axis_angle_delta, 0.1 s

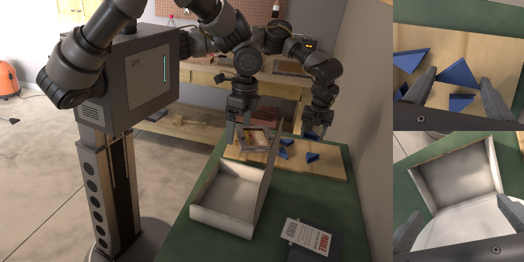R 456 -9 1120, 0 0 -100, 0 100 0, 110. L 615 427 942, -2 14 -99, 99 12 0, 64. Base. Camera 700 -685 1525, -42 75 -50, 86 51 4

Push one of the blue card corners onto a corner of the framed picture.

right position: 0.0 0.0 0.0; rotation: -0.14 -0.99 0.02 0.1
left position: 0.0 -0.1 0.3; gripper: 6.4
base: 0.0 0.0 0.0
